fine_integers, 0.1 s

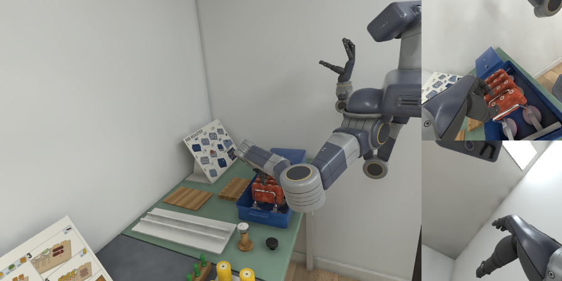R 334 -153 631, 66 14 74, -70 -27 67, 96, tips 15 -12 123, 21 106 124, 4 106 125, -13 107 122, -28 104 102. L 431 248 165, 7 -12 -99, -32 94 -14, 12, tips 16 -32 124, 16 -73 125, 6 -44 63, -10 -43 56, -22 -42 51. Base. Camera -156 993 694, 73 -60 -33, -67 -73 -13
33387,-15343,63052,5797,6292,17962,9600,1496,-1206,12306,2111,10568,12423,395,10636,12531,-1254,10672,12161,-2814,10439,10221,43134,24842,16528,-5114,30434,-2038,1200,1640,-3173,12447,1565,-7304,12550,622,-4443,6337,-1012,-4336,5558,-2199,-4183,5083,0,0,0

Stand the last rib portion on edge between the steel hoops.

33416,-15364,63044,5811,6302,17959,9600,1492,-1200,12307,2112,10562,12425,393,10631,12533,-1256,10666,12164,-2815,10434,10224,43118,24788,18446,-5098,30443,-2044,1663,1559,-2574,12420,1513,-6899,12550,622,-4431,6966,-1011,-4123,6074,-2152,-3974,5542,-7,-10,-2
